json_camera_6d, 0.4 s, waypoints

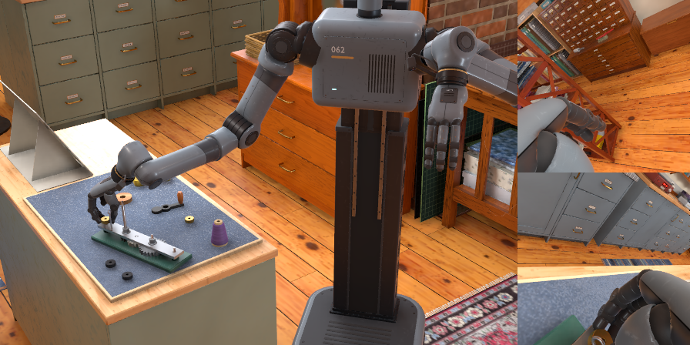R -427 128 2033, 3 89 45, -96 -11 28, 18, tips 16 30 123, 25 65 124, 6 65 124, -14 42 56. L 371 -46 1516, 4 89 45, 28 -45 85, 96, tips 17 13 122, 29 -106 123, 6 -107 125, -18 -107 121. Base. Camera 1094, -3 -89 -45
{"right": {"position": [-0.427, 0.128, 2.033], "rotation": [-0.295, 0.442, -0.847, -0.955, -0.107, 0.276], "gripper": 0.018, "thumb": [0.016, 0.030, 0.123], "index": [0.025, 0.065, 0.124], "middle": [0.006, 0.065, 0.124], "ring": [-0.014, 0.042, 0.056]}, "left": {"position": [0.371, -0.046, 1.516], "rotation": [-0.959, -0.093, 0.267, 0.280, -0.445, 0.851], "gripper": 0.096, "thumb": [0.017, 0.013, 0.122], "index": [0.029, -0.106, 0.123], "middle": [0.006, -0.107, 0.125], "ring": [-0.018, -0.107, 0.121]}, "base": [0.000, 0.000, 0.000]}

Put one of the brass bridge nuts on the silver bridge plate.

{"right": {"position": [-0.427, 0.127, 2.035], "rotation": [-0.294, 0.446, -0.846, -0.955, -0.106, 0.276], "gripper": 0.016, "thumb": [0.017, 0.029, 0.123], "index": [0.025, 0.066, 0.124], "middle": [0.006, 0.066, 0.124], "ring": [-0.013, 0.042, 0.057]}, "left": {"position": [0.371, -0.046, 1.516], "rotation": [-0.962, -0.093, 0.257, 0.272, -0.444, 0.854], "gripper": 0.096, "thumb": [0.017, 0.013, 0.122], "index": [0.029, -0.106, 0.123], "middle": [0.006, -0.107, 0.125], "ring": [-0.018, -0.107, 0.121]}, "base": [0.000, 0.000, 0.000]}
